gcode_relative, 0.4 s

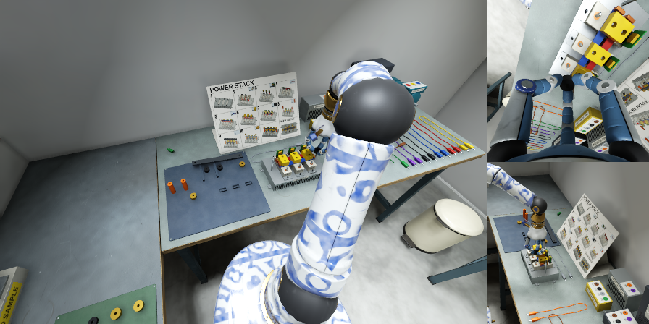R 474 -241 156, 0 1 -100, 100 8 0, 18, tips 0 -17 146, 14 8 147, -15 8 146. Base. Camera 16 135 690, 64 -13 -76, -20 -98 0

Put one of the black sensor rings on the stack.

G91 G1 X0.3 Y-0.1 Z-35.0 A0.3 B0.1 C1.1 S3.0
